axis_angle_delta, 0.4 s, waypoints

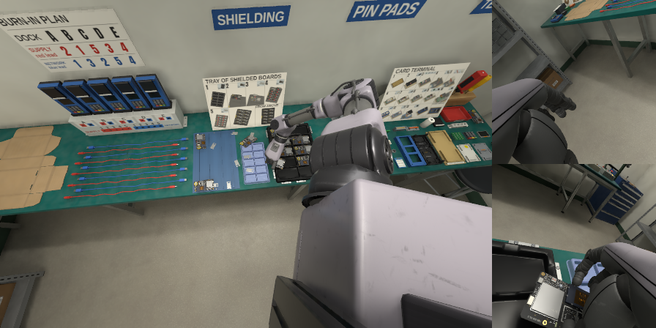R 122 -485 36, -3 1 -100, 27 96 0, 26, tips 15 19 108, 24 76 110, 5 44 65, -12 42 58, -28 39 52. L 299 359 194, 0 0 -100, -100 0 0, 96, tips 15 12 123, 26 -105 124, 5 -106 125, -16 -106 122, -40 -102 103. Base. Head -76 66. Camera 174 -58 900, 10 -40 -91, -97 -24 0

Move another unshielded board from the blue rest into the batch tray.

right position: -5.8 -2.3 -1.0; rotation: 0.05 0.03 1.00 24.6; gripper: 1.1; thumb: 0.1 0.4 -0.1; index: 0.0 -0.4 -0.1; middle: 0.0 0.0 0.0; ring: 0.0 0.0 0.0; little: 0.0 0.0 0.0
left position: 0.0 0.0 0.0
base: 0.0 0.0 0.0
head: 0.1 0.0
